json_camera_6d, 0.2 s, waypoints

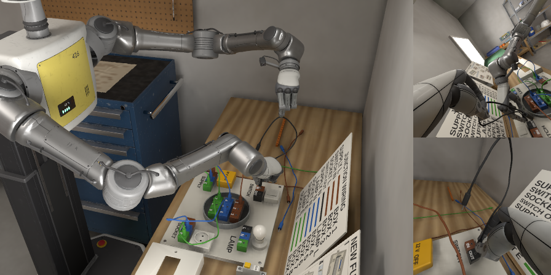R 180 139 1357, -10 60 79, 89 -30 34, 0, tips 17 38 134, 18 59 136, 7 48 67, -11 47 60. L 235 -67 1289, -1 97 24, 14 -24 96, 0, tips 19 -46 123, 19 -58 124, 7 -49 67, -11 -47 60. Base. Camera 966, -3 -83 -56
{"right": {"position": [0.180, 0.139, 1.357], "rotation": [-0.441, -0.743, 0.503, 0.891, -0.298, 0.342], "gripper": 0.000, "thumb": [0.017, 0.038, 0.134], "index": [0.018, 0.059, 0.136], "middle": [0.007, 0.048, 0.067], "ring": [-0.011, 0.047, 0.060]}, "left": {"position": [0.235, -0.067, 1.289], "rotation": [-0.991, -0.046, 0.129, 0.136, -0.235, 0.962], "gripper": 0.000, "thumb": [0.019, -0.046, 0.123], "index": [0.019, -0.058, 0.124], "middle": [0.007, -0.049, 0.067], "ring": [-0.011, -0.047, 0.060]}, "base": [0.000, 0.000, 0.000]}

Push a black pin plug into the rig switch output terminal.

{"right": {"position": [0.180, 0.140, 1.358], "rotation": [-0.436, -0.744, 0.507, 0.894, -0.291, 0.341], "gripper": 0.000, "thumb": [0.022, 0.075, 0.116], "index": [0.026, 0.022, 0.114], "middle": [0.007, 0.048, 0.068], "ring": [-0.011, 0.046, 0.060]}, "left": {"position": [0.235, -0.065, 1.290], "rotation": [-0.991, -0.046, 0.128, 0.135, -0.237, 0.962], "gripper": 0.000, "thumb": [0.021, -0.063, 0.115], "index": [0.022, -0.043, 0.115], "middle": [0.007, -0.048, 0.068], "ring": [-0.011, -0.046, 0.060]}, "base": [0.000, 0.000, 0.000]}
